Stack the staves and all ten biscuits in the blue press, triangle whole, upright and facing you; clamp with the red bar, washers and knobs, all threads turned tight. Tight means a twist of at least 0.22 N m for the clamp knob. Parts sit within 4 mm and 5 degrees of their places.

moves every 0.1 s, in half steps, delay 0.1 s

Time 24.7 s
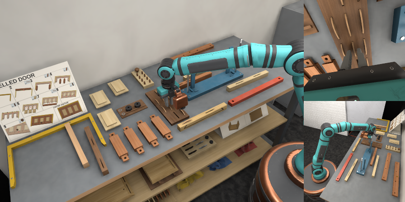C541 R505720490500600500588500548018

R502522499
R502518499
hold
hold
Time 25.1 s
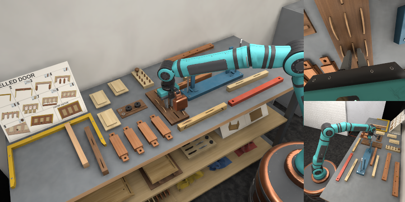C541 R505723490500600500588500548018

hold
R502496499498500501482
hold
hold
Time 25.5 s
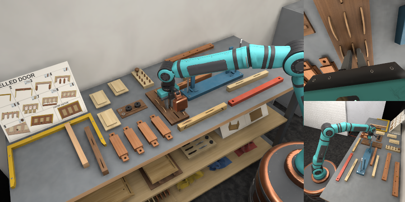C541 R505724490500600500588500548005

hold
R502494499
R502482499
R504466499500502500500
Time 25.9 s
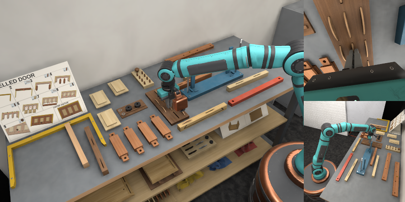C541 R505724490500600500588500547003

R512444495500510500500
R525430492500522500500
R541434487500534500500
R556446482500544500500
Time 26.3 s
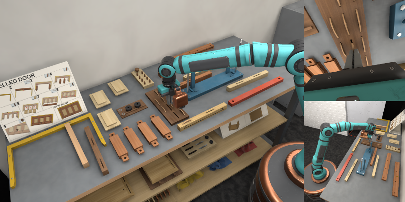C541 R507716490500600500591500542003

R564464480500548500500
R566474479500550500500
R566482479500552500500
R564486480500552500500
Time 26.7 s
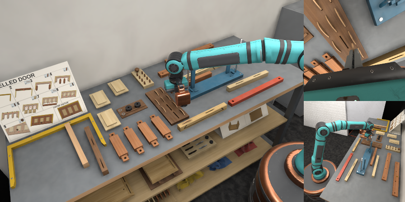C541 R516711487500600500598500517003

R562488480500552500500
R560492481500552500500
R560494481500552500500
R558496483500552500500
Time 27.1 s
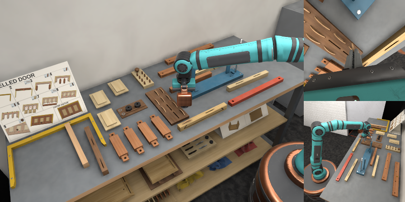C541 R525709484500600500599500489003

R558496483500552500500
R557496481500552500500
R557496481500552500500
R557498481500552500500
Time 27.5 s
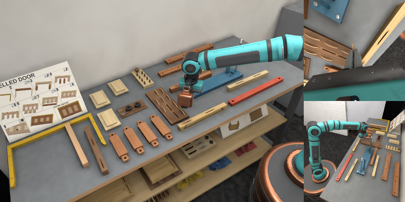C541 R534709481500600500592500461003

R560500481500552500500
R562502480500552500500
R564504480500552500500
R566506479500552500500
